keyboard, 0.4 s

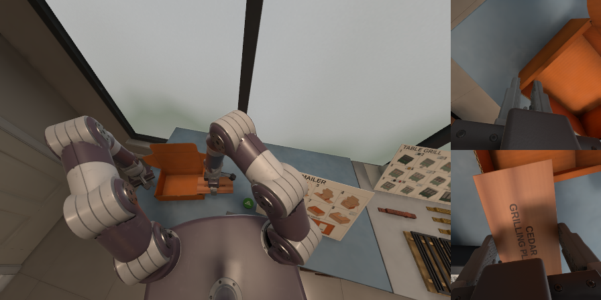R -57 738 333, -4 100 4, 1 -4 100, 89. L -386 726 322, 1 100 0, 84 0 55, 18. Base. Camera 859, 0 80 60, 100 0 0

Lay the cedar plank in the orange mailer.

R> a94 f2 w22 k2 q2 j2 x9
